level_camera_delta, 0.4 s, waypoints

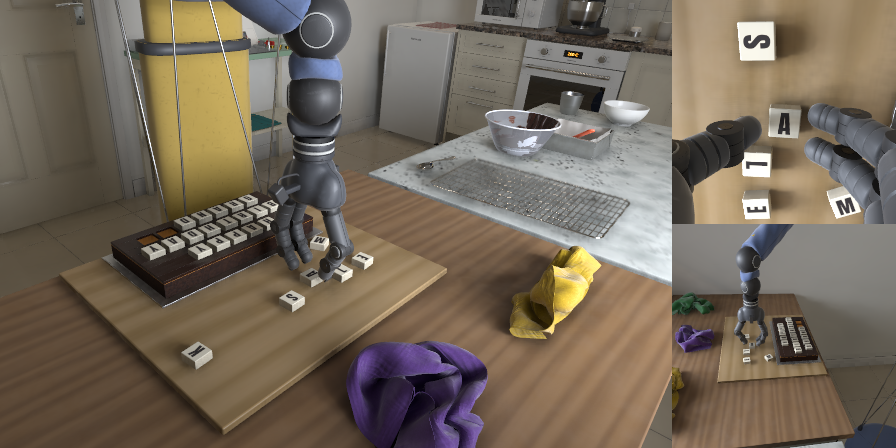R -20 425 687, 1 100 -1, -73 1 68, 36, tips 0 -30 177, 15 28 178, -15 29 178. Base. Camera 475, 2 46 89, 100 -4 0

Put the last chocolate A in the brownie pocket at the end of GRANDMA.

R499515501500500500491t500504500i500495500m500496500 B500500500
